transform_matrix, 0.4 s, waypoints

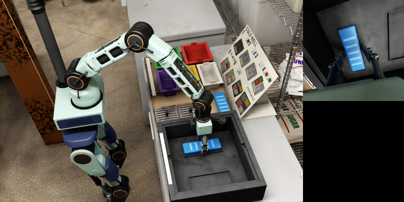R 520 -236 55, 0 0 -100, 0 -100 0, 68. Base. Camera 290 -1151 1316, 2 70 -72, 99 -12 -9
matrix: 1.000 -0.003 -0.001 0.520 -0.003 -1.000 -0.002 -0.236 -0.001 0.002 -1.000 0.055; gripper: 0.068
base: 0.000 0.000 0.000

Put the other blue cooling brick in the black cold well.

matrix: 0.995 0.099 -0.007 0.531 0.099 -0.995 -0.002 -0.220 -0.007 0.001 -1.000 0.152
